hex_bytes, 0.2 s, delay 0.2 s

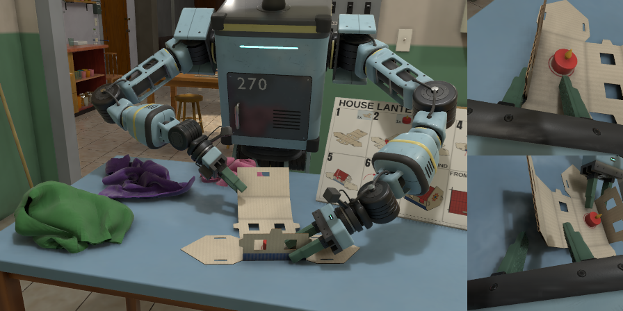R 27 419 946, 72 59 -35, 3 -54 -84, 52. L 140 474 748, -83 55 -3, -5 -1 100, 44. Base. Camera 490, 1 33 94, 100 -2 0

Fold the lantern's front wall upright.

7FA7FE801800800800880800800800800800800995800800800
